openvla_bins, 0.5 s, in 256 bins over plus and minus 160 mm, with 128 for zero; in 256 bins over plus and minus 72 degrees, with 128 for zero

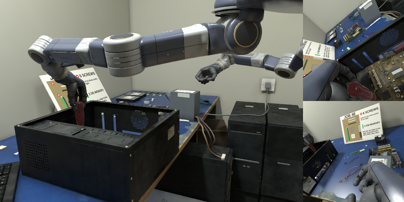R 274 -99 1223, -26 74 -62, -92 1 40, 8, tips 18 30 106, 18 64 108, 7 43 74, -10 40 66, -21 40 59. L -268 19 874, 3 97 26, -31 25 -91, 23, tips 16 -28 125, 22 -67 126, 4 -64 125, -13 -59 121, -28 -61 109. Base. Camera 411, -2 -97 -24

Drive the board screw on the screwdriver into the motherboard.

128 128 127 128 128 128 22 128 128 128 128 128 128 128 128 128 128 128 128 128 128 128 129 122 125 127 49 109 21 128 128 128 128 128 128 128 128 128 128 128 128 128 128 128 128 128 128
